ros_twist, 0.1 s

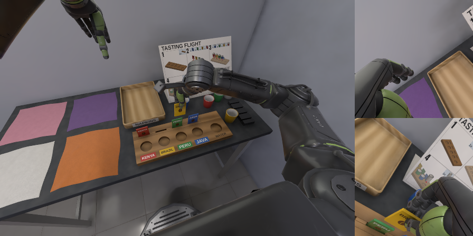R 471 -159 162, 0 -1 -100, 100 -3 0, 0, tips 15 40 124, 24 55 125, 6 55 125, -10 43 56, -22 42 50. L 588 51 372, 0 0 -100, -100 0 0, 96, tips 15 12 123, 21 -106 124, 4 -106 125, -13 -107 122, -28 -104 102. Base. Head -18 50. Camera 97 -25 552, 61 -20 -77, -31 -95 0

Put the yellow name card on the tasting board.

right_twist: {linear: {x: -0.014, y: 0.163, z: -0.004}, angular: {x: 0.00, y: 0.00, z: 0.00}}
right_gripper: {position: 0.000}
right_thumb: {thumb_x: 0.000, thumb_y: 0.000, thumb_z: 0.000}
right_index: {index_x: 0.000, index_y: 0.000, index_z: 0.000}
right_middle: {middle_x: 0.000, middle_y: 0.000, middle_z: 0.000}
right_ring: {ring_x: 0.000, ring_y: 0.000, ring_z: 0.000}
right_little: {little_x: 0.000, little_y: 0.000, little_z: 0.000}
left_twist: {linear: {x: 0.001, y: 0.004, z: -0.001}, angular: {x: 0.00, y: 0.00, z: 0.00}}
left_gripper: {position: 0.096}
left_thumb: {thumb_x: 0.000, thumb_y: 0.000, thumb_z: 0.000}
left_index: {index_x: 0.000, index_y: 0.000, index_z: 0.000}
left_middle: {middle_x: 0.000, middle_y: 0.000, middle_z: 0.000}
left_ring: {ring_x: 0.000, ring_y: 0.000, ring_z: 0.000}
left_little: {little_x: 0.000, little_y: 0.000, little_z: 0.000}
cmd_vel: {linear: {x: 0.000, y: 0.000}, angular: {z: 0.00}}
head: {pan: 0.00, tilt: 0.00}
